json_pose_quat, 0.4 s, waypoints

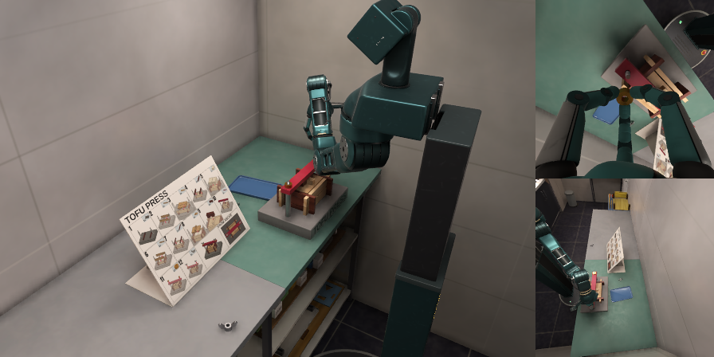R 368 -439 246, 0 0 -100, -15 99 0, 19, tips 0 -18 152, 15 9 151, -16 9 152. Base. Camera -171 987 1001, 40 -75 -53, -89 -47 -1
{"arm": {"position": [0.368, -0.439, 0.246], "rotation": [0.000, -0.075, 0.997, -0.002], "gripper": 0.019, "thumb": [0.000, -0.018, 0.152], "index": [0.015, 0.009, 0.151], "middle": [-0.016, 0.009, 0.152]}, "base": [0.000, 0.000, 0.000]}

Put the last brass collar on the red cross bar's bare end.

{"arm": {"position": [0.355, -0.446, 0.241], "rotation": [0.000, -0.053, 0.999, -0.002], "gripper": 0.004, "thumb": [0.000, -0.003, 0.144], "index": [-0.005, 0.000, 0.140], "middle": [0.004, -0.002, 0.140]}}
